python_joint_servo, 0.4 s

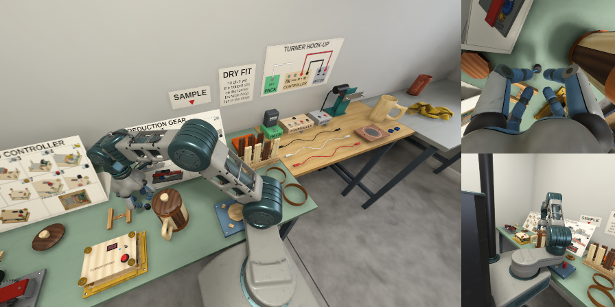R joints 17 -74 36 76 0 68 -109, 471 338 88, 0 0 -100, -97 24 0, 35, tips 0 -27 157, 27 0 158, 0 27 157, -27 0 157. Torso joints 574. Base. Camera 15 134 697, 65 -26 -71, -37 -93 0
arm.servo_j([0.305, -1.298, 0.633, 1.327, -0.001, 1.180, -1.907])
arm.gripper.move(0.035)
arm.move_thumb(0.000, -0.027, 0.157)
arm.move_index(0.027, 0.000, 0.158)
arm.move_middle(0.000, 0.027, 0.157)
arm.move_ring(-0.027, 0.000, 0.157)
torso.move(0.574)
base.move(0.000, 0.000, 0.000)

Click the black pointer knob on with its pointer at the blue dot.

arm.servo_j([0.314, -1.303, 0.670, 1.349, 0.000, 1.121, -1.910])
